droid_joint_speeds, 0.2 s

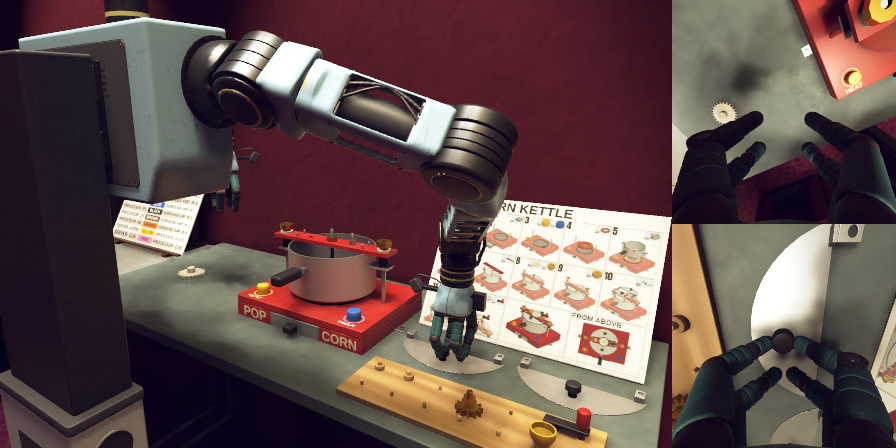R joints 42 69 -77 93 70 -59 28, 394 -388 847, -1 0 -100, 100 0 -1, 18, tips 19 -18 130, 19 16 130, -19 10 129, -19 -10 128. L joints 90 60 -100 120 -95 82 -60, 406 216 1052, 0 1 -100, -50 -86 -1, 41, tips 18 28 131, 19 -29 131, -19 -28 131, -19 28 131. Torso joints 835. Base. Camera -400 -687 1301, 79 56 -25, 57 -82 -1

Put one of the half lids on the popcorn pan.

[0.01, 0.02, 0.01, 0.04, 0.00, -0.02, 0.01, 0.99, 0.000, 0.047, -0.024, 0.000, -0.059, -0.044, 0.000, -0.059, -0.040, 0.000, 0.059, -0.040, 0.00, 0.00, 0.00, 0.01, 0.00, 0.00, 0.00, 0.64, 0.000, 0.000, 0.000, 0.000, 0.000, 0.000, 0.000, 0.000, 0.000, 0.000, 0.000, 0.000, 0.000, 0.000, 0.000, 0.00]
